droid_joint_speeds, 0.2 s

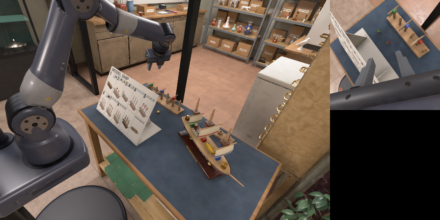R joints 7 38 69 33 66 93, 619 46 1118, 22 47 -86, 93 -37 3, 45. Torso joints 576. Base. Camera 36 -564 1506, 59 52 -62, 70 -71 8

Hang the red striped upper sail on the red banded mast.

[0.01, 0.00, 0.00, 0.00, 0.01, -0.01, 0.59, 0.000, -0.008, 0.134, 0.00]
